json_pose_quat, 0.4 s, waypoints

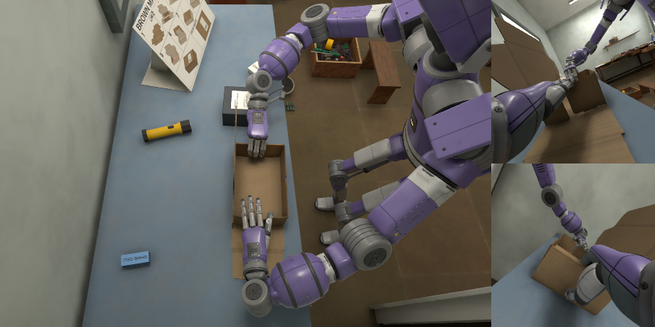R 484 18 32, 3 42 -91, 6 90 42, 9, tips 15 30 124, 21 54 125, 4 53 125, -13 55 121. L 494 272 6, -12 -53 -84, -15 84 -52, 30, tips 56 -104 74, 27 -143 97, 4 -153 102, -17 -148 95. Base. Camera 576 529 948, -5 -46 -89, -100 3 4
{"right": {"position": [0.484, 0.018, 0.032], "rotation": [0.008, 0.033, 0.976, 0.217], "gripper": 0.009, "thumb": [0.015, 0.030, 0.124], "index": [0.021, 0.054, 0.125], "middle": [0.004, 0.053, 0.125], "ring": [-0.013, 0.055, 0.121]}, "left": {"position": [0.494, 0.272, 0.006], "rotation": [0.079, 0.056, -0.957, 0.275], "gripper": 0.030, "thumb": [0.056, -0.104, 0.074], "index": [0.027, -0.143, 0.097], "middle": [0.004, -0.153, 0.102], "ring": [-0.017, -0.148, 0.095]}, "base": [0.000, 0.000, 0.000]}

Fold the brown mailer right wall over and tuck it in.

{"right": {"position": [0.483, 0.016, 0.020], "rotation": [0.006, 0.031, 0.972, 0.233], "gripper": 0.000, "thumb": [0.016, 0.047, 0.119], "index": [0.020, 0.044, 0.122], "middle": [0.004, 0.049, 0.123], "ring": [-0.012, 0.053, 0.120]}, "left": {"position": [0.492, 0.271, 0.000], "rotation": [0.086, 0.058, -0.958, 0.269], "gripper": 0.031, "thumb": [0.058, -0.103, 0.076], "ring": [-0.019, -0.141, 0.101]}}
